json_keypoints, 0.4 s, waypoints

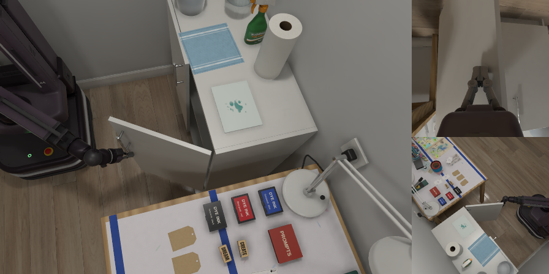R 397 508 462, -14 69 -71, -98 -19 0, 0. Camera 851 691 1696, -35 14 -93, 25 97 5
{"arm": {"points": [413.3, 424.7, 546.9, 406.5, 509.9, 462.1, 386.9, 506.0, 462.1]}}

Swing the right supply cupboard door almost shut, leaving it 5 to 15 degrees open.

{"arm": {"points": [331.4, 479.1, 546.7, 336.2, 564.3, 461.7, 316.2, 563.1, 461.8]}}
